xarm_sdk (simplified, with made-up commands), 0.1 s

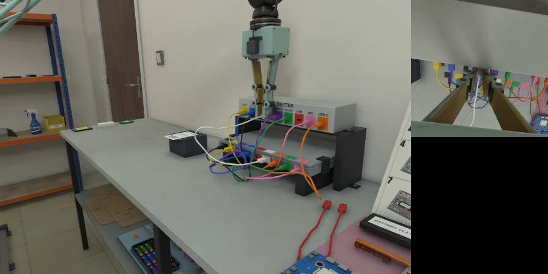R 923 -316 198, -1 0 -100, 0 -100 0, 15. Camera 268 -917 343, 56 79 -25, 81 -59 -4
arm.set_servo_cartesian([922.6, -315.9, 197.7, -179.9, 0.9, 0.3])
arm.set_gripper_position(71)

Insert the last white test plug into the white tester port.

arm.set_servo_cartesian([931.9, -316.6, 197.7, -180.1, 0.1, 0.3])
arm.set_gripper_position(0)
